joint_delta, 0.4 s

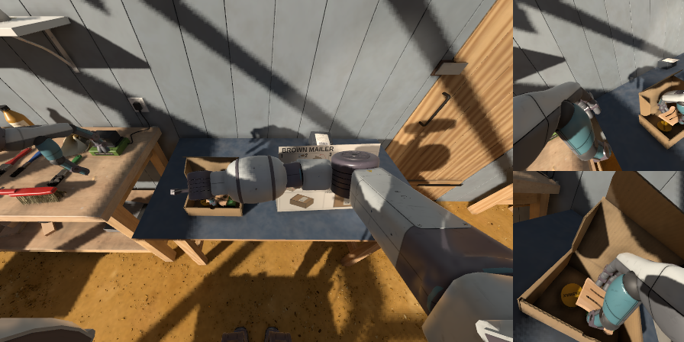R joints 78 12 -96 103 27 -90 97, 571 182 872, -1 -2 -100, 100 -2 -1, 55, tips 21 19 153, 30 95 155, 6 94 154. L joints 47 106 -49 114 119 -28 -9, 535 524 1133, 9 -27 -96, -98 17 -14, 69, tips 22 -13 154, 30 -102 155, 6 -103 155. Torso joints 541. Base. Head 0 49. Camera 142 0 1517, 66 0 -75, 0 -100 0

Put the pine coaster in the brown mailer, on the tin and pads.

R486498485480481523506493t500501500i500499500m500500500 L501500499500501500499501t500501500i500501500m500501500 B500500500 E501500
